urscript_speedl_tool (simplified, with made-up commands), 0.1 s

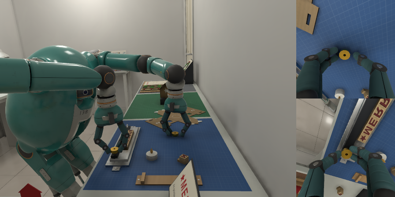R -135 329 622, 2 100 2, 92 -2 38, 19, tips 0 -18 146, 12 17 147, -12 18 147. L 88 360 782, -2 100 1, 88 2 -48, 37, tips 0 28 146, 12 -27 147, -12 -27 147. Base. Camera 379, -2 26 96, 100 6 0

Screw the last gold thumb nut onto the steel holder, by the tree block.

right: speedl(in_tool([0.001, 0.000, 0.009, 0.00, 0.00, 0.00]), a=5)
right: rq_move(248)
right: set_thumb([0.000, 0.000, 0.000])
right: set_index([0.000, 0.000, 0.000])
right: set_middle([0.000, 0.000, 0.000])
left: speedl(in_tool([0.000, 0.000, 0.000, 0.00, 0.00, 0.00]), a=5)
left: rq_move(179)
left: set_thumb([0.000, 0.000, 0.000])
left: set_index([0.000, 0.000, 0.000])
left: set_middle([0.000, 0.000, 0.000])
set_base([0.000, 0.000, 0.00])
